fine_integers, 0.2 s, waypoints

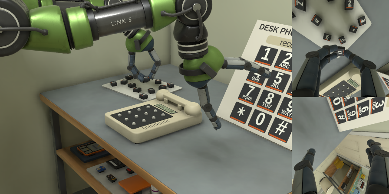R 533 -300 1012, 72 -12 -68, 67 -12 73, 126, tips 0 -75 146, 12 74 147, -12 74 147. L 537 215 913, 16 -2 -99, 83 -54 14, 14, tips 0 17 145, 12 -15 147, -12 -15 147. Base. Camera 23 -1002 1339, 36 86 -35, 92 -40 -3
53308,-29959,101179,18615,15595,6832,12610,0,-7493,14555,1152,7372,14670,-1152,7373,14670,53737,21465,91277,26748,14529,1953,1434,0,1666,14514,1152,-1476,14656,-1151,-1481,14657,0,0,0

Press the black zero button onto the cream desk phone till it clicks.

53352,-29949,101164,18617,15599,6829,12610,0,-7483,14560,1151,7360,14675,-1151,7360,14675,50273,16055,92434,29585,6460,3203,0,0,796,14203,1152,-861,14433,-1152,-754,14389,3,10,2
